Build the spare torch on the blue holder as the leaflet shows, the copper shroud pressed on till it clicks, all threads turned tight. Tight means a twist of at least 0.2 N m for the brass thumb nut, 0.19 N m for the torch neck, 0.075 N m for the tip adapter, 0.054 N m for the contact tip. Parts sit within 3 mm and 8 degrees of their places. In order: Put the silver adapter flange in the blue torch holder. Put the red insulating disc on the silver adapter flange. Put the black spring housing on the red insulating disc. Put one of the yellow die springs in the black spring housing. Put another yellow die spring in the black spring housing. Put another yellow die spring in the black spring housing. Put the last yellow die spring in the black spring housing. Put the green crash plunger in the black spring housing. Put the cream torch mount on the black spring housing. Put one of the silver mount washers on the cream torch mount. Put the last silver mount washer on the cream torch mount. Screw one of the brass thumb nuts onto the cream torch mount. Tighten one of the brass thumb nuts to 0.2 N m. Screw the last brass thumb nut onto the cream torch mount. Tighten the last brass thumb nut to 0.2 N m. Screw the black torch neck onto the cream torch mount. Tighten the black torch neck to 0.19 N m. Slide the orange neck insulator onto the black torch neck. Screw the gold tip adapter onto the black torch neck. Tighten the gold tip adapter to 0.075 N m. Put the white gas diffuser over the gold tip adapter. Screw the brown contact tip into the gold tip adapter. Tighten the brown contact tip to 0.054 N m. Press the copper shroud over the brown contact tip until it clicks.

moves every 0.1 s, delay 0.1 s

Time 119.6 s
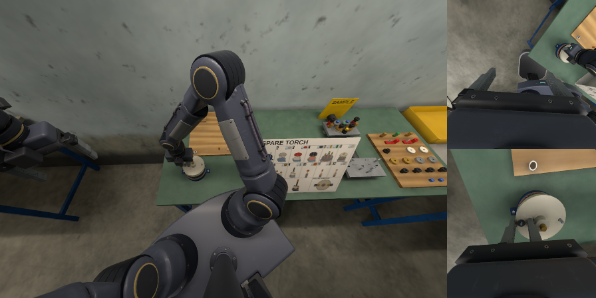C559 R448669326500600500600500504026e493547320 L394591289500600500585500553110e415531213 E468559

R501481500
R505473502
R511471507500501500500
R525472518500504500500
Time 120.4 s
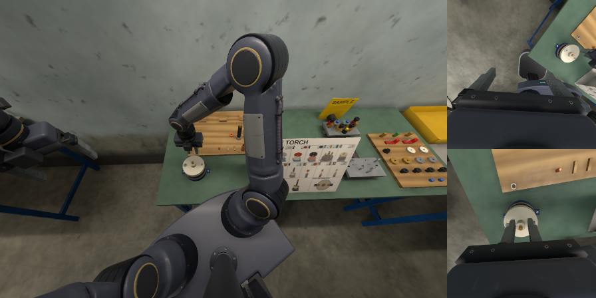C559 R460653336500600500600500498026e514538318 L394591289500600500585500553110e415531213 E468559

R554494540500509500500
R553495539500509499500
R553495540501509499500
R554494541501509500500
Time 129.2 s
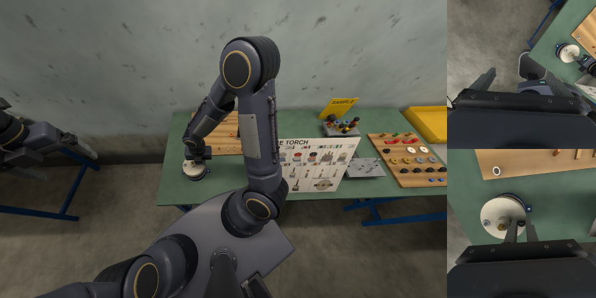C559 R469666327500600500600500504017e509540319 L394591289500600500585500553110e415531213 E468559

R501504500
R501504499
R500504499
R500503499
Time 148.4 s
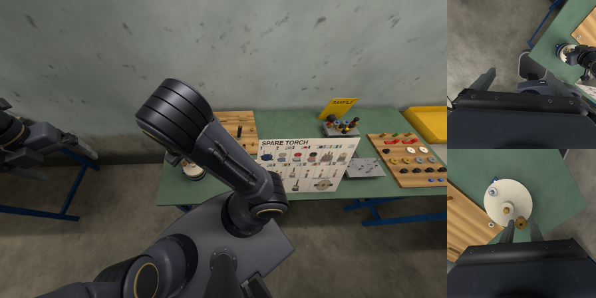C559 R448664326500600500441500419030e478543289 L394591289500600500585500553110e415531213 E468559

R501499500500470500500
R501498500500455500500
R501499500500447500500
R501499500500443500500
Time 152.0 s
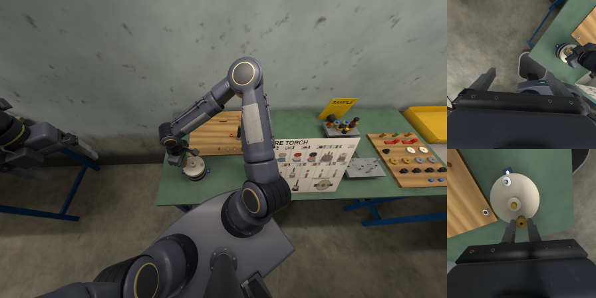C559 R448664326500600500478500403024e512565346 L394591289500600500585500553110e415531213 E468559

R501500500500518500500
R501500500500536500500
R501500499500547500500e496491492
R501500499500553500500
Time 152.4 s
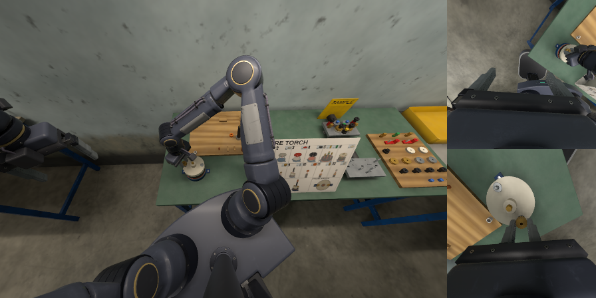C559 R448664326500600500454500411024e511563344 L394591289500600500585500553110e415531213 E468559

R501500499500556500500
R501500499500557500500
R501500499500557500500
R501500499500558500500
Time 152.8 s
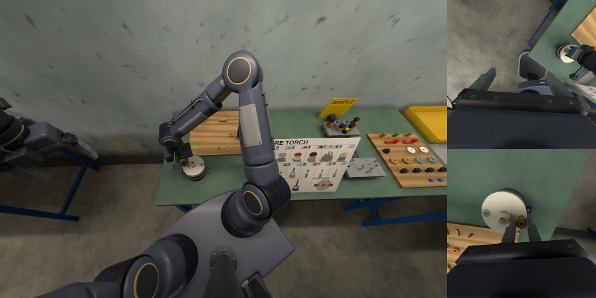C559 R448664326500600500402500481024e509558340 L394591289500600500585500553110e415531213 E468559

R501500499500557500500
R501500499500556500500e492491489
R501500499500557500500
R501500499500557500500
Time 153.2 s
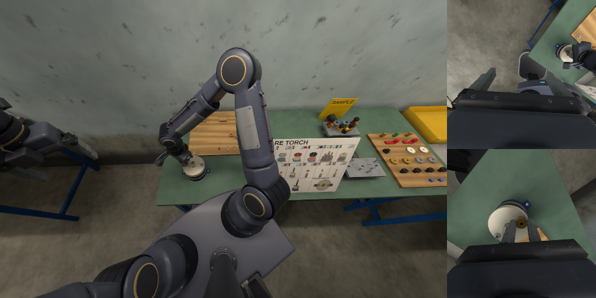C559 R448664326500600500421500561024e506553334 L394591289500600500585500553110e415531213 E468559

R501500499500556500500
R501500499500557500500
R501500499500557500500
R501500499500557500500
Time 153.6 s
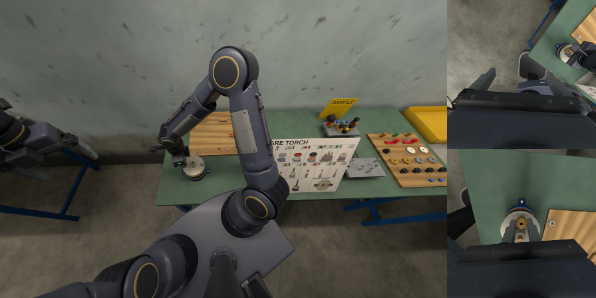C559 R448664326500600500491500600024e502548328 L394591289500600500585500553110e415531213 E468559

R501500499500556500500
R501500499500556500500
R501500499500556500500
R501500499500557500500
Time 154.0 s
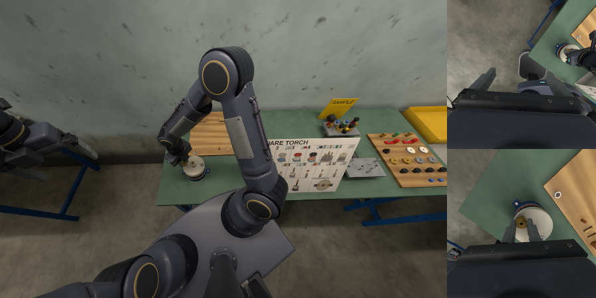C559 R448664326500600500567500574024e498545320 L394591289500600500585500553110e415531213 E468559

R501500499500558500500
R501500499500557500500e489497485
R501500499500557500500
R501500499500556500500
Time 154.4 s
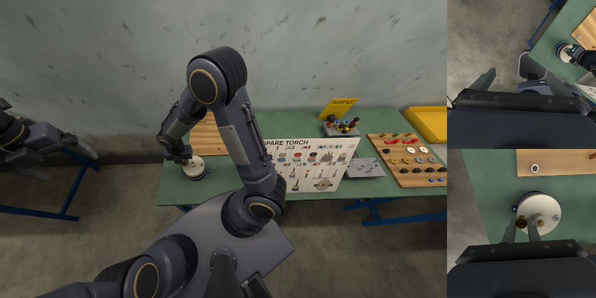C559 R448664326500600500600500500024e493542313 L394591289500600500585500553110e415531213 E468559

R501500499500557500500
R501500499500556500500
R501501499500555500500
R501501499500556500500
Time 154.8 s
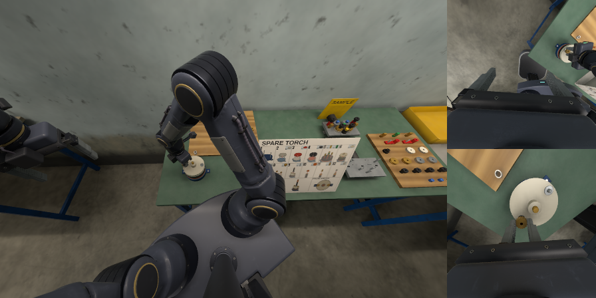C559 R448664326500600500567500426024e488541305 L394591289500600500585500553110e415531213 E468559

R501501499500556500500
R501501499500556500500
R501501499500557500500
R501501499500555499500
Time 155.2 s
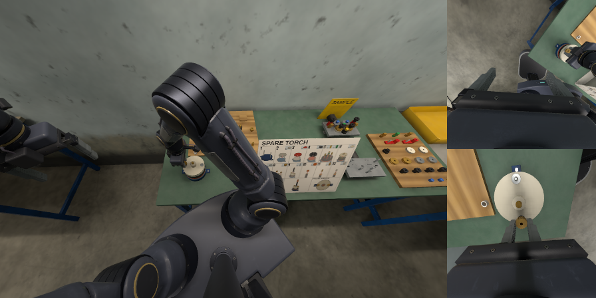C559 R448664326500600500501500400024e482542296 L394591289500600500585500553110e415531213 E468559

R502501499500552499500e477510468
R501501499500545500500e473515462
R501501499500527500500
hold
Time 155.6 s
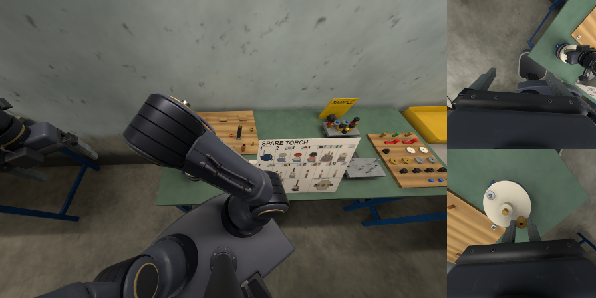C559 R448664326500600500432500426024e474545283 L394591289500600500585500553110e415531213 E468559

hold
hold
R501501499500499500510
R501501499500499500507
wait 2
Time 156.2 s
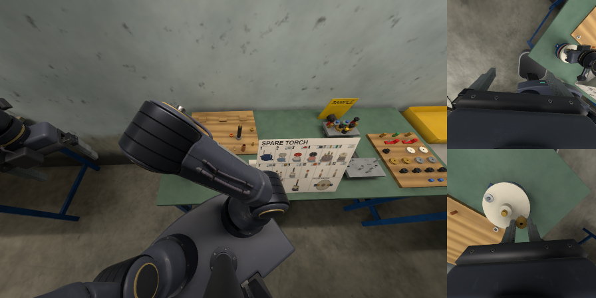C559 R448664326500600500426500433024e472546281 L394591289500600500585500553110e415531213 E468559

hold
hold
R502499500500497500500e498502496
R502499500500483500500e498502496
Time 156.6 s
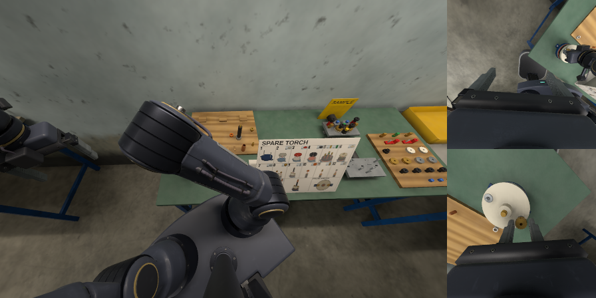C559 R448664326500600500427500432031e472546281 L394591289500600500585500553110e415531213 E468559

R501499499500466500500
R501499499500453500500
R501499500500447500500
R501499500500445500500
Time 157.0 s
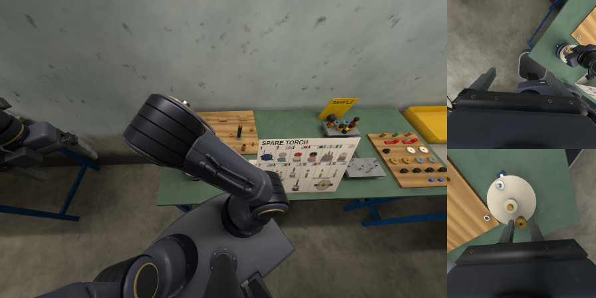C559 R448664326500600500471500404031e474545283 L394591289500600500585500553110e415531213 E468559

R501499500500444500500
R501499500500444501500
R501500500500444501500
R501500500500443500500
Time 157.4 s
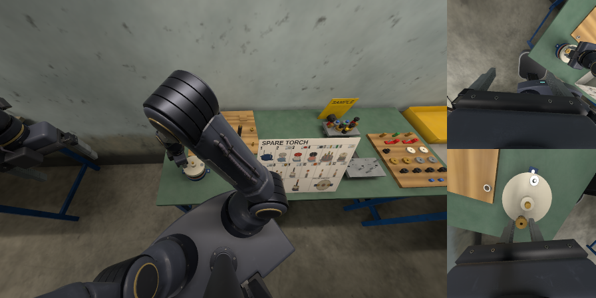C559 R448664326500600500551500414031e480542292 L394591289500600500585500553110e415531213 E468559

R501499499500443500500
R501499499500443500500
R501499499500444500500
R501500500500445500500
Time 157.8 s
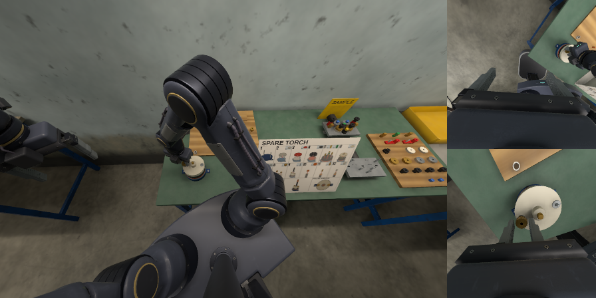C559 R448664326500600500598500480031e486541301 L394591289500600500585500553110e415531213 E468559

R501499500500444500500
R501499499500445500500
R501500499500444500500
R502500500500443500500
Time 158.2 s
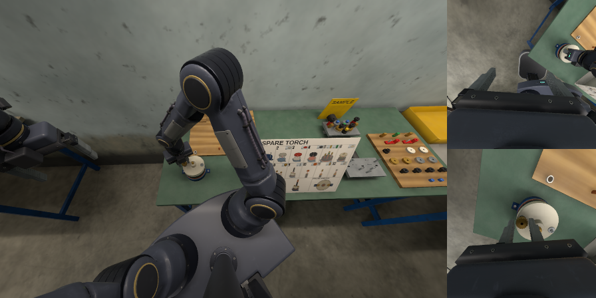C559 R448664326500600500581500558031e491542309 L394591289500600500585500553110e415531213 E468559

R501499500500444500500
R501499499500444500500
R501500499500443500500
R501500499500444500500
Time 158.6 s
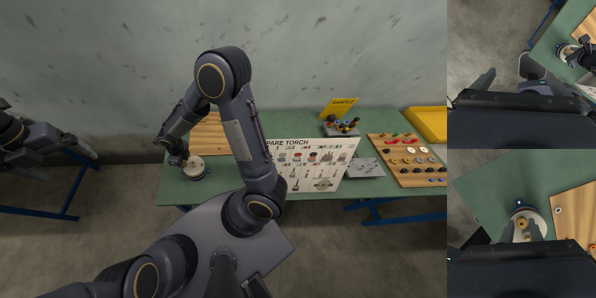C559 R448664326500600500522500598031e496544317 L394591289500600500585500553110e415531213 E468559

R501500500500444500500
R501499500500443500500
R501499499500445500500
R501500499500444500500
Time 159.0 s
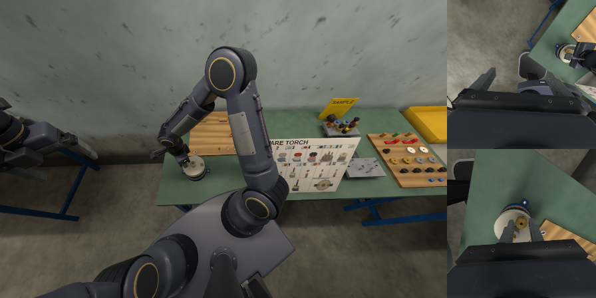C559 R448664326500600500435500576031e500547325 L394591289500600500585500553110e415531213 E468559

R501500499500443500500
R500499500500444501500
R501499500501443500500
R501500499501443500500
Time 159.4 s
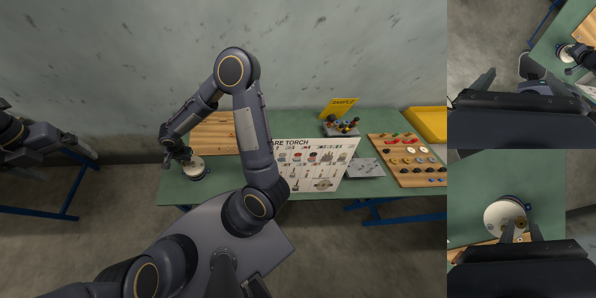C559 R448664326500600500401500515031e504551332 L394591289500600500585500553110e415531213 E468559

R501500499500445500500
R501500500500449500500
R501499500500455500482
R501499499500472500500
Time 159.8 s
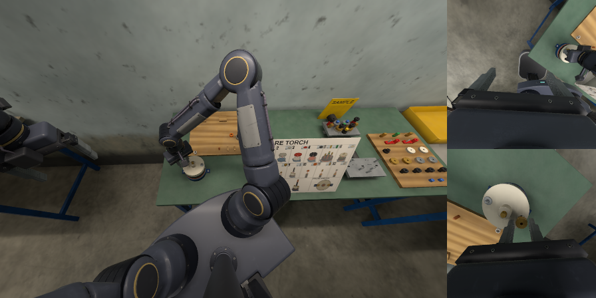C559 R448664326500600500421500439031e507556337 L394591289500600500585500553110e415531213 E468559

hold
R501500499
hold
hold
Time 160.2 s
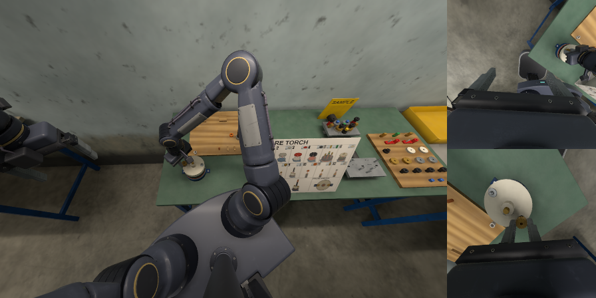C559 R448664326500600500438500421024e508557339 L394591289500600500585500553110e415531213 E468559

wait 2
R501500499500517500500
R501500499500535500500
R501500499500548500500
R501500499500553500500
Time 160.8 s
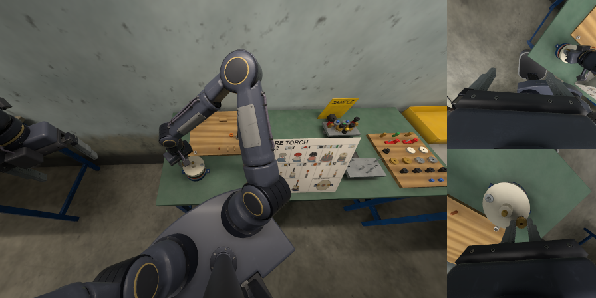C559 R448664326500600500421500439024e507555337 L394591289500600500585500553110e415531213 E468559

R501500499500557500500
R501500499500557501500
R501500499500556501500
R501500499500557500500
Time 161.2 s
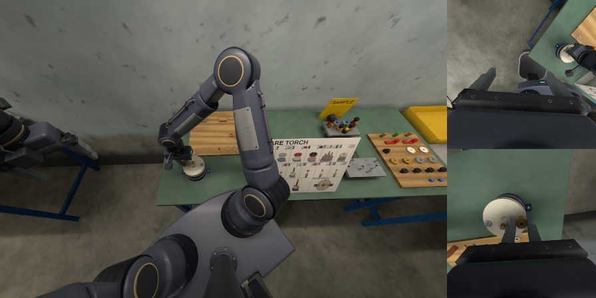C559 R448664326500600500400500504024e504551331 L394591289500600500585500553110e415531213 E468559

R501500499500557500500
R501500499500556500500
R501500499500557500500
R501500499500556500500
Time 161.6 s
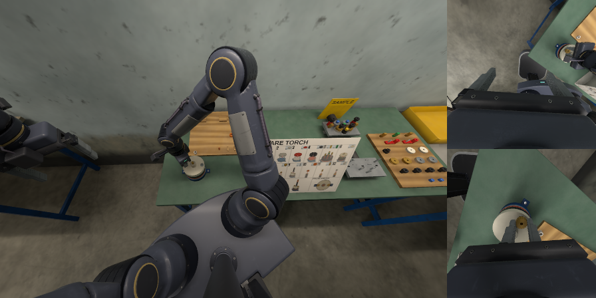C559 R448664326500600500436500577024e500547324 L394591289500600500585500553110e415531213 E468559

R501500499500556500500
R501500499500555500500
R501500499500556500500
R501500499500555500500
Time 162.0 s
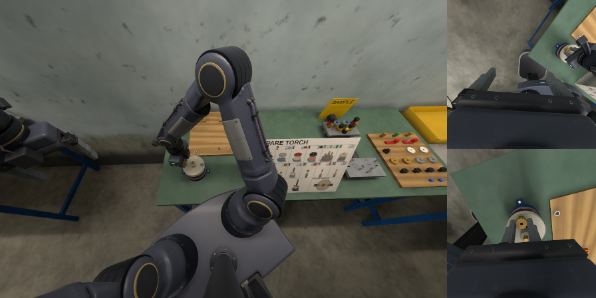C559 R448664326500600500513500599024e496544317 L394591289500600500585500553110e415531213 E468559

R501500499500552500500
R501500499500545500500
R501500499500527500500
R501500499500510500500
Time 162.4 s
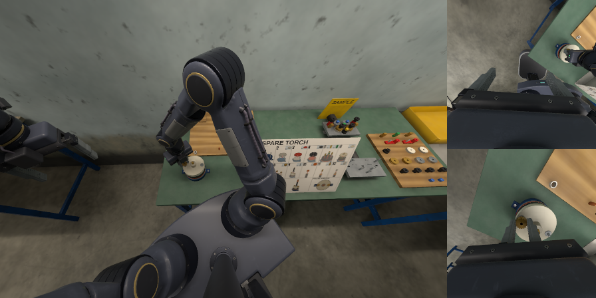C559 R448664326500600500583500556024e491542310 L394591289500600500585500553110e415531213 E468559

hold
hold
R501500499500517500500
R501500499500535500500
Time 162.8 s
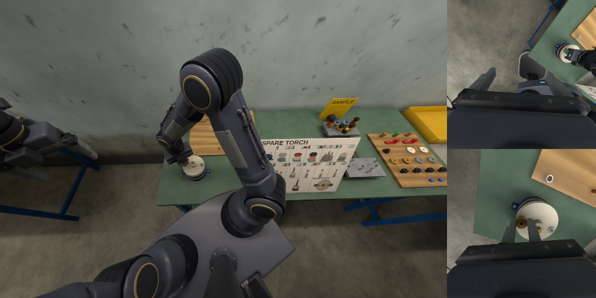C559 R448664326500600500588500548024e491542309 L394591289500600500585500553110e415531213 E468559

R501500499500547500500
R501500499500553500500
R501500499500556500500
R501500499500557500500
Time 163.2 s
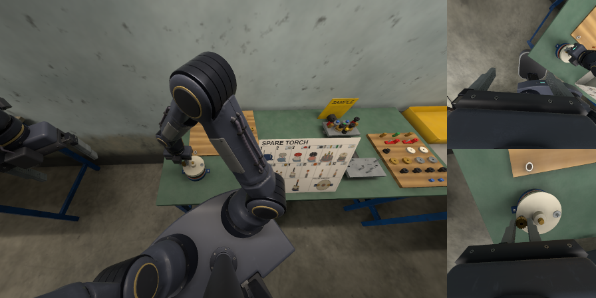C559 R448664326500600500600500498024e487541303 L394591289500600500585500553110e415531213 E468559

R501500499500557500500
R501500499500557500500
R501500499500556500500
R501500499501555500500
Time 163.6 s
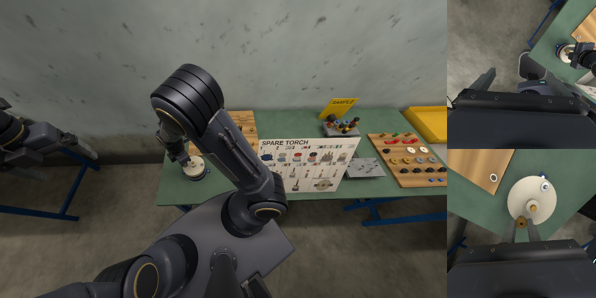C559 R448664326500600500565500424024e481542294 L394591289500600500585500553110e415531213 E468559

R501500499501551500500
R502500500500545500500
R502500499500528500500
hold
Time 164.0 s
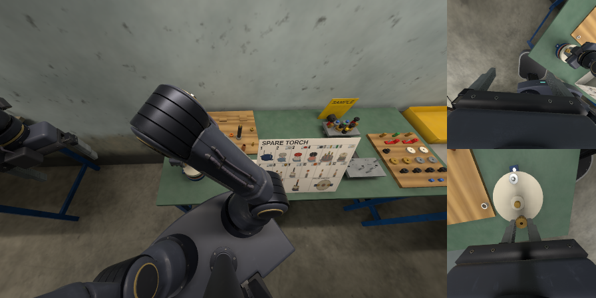C559 R448664326500600500488500401024e476544286 L394591289500600500585500553110e415531213 E468559

hold
hold
R502500499499501500510
hold
R502500499500500500500
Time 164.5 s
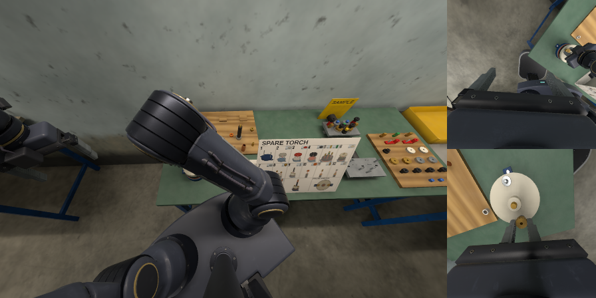C559 R448664326500600500478500403023e475545284 L394591289500600500585500553110e415531213 E468559

hold
hold
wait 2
R501499500
hold
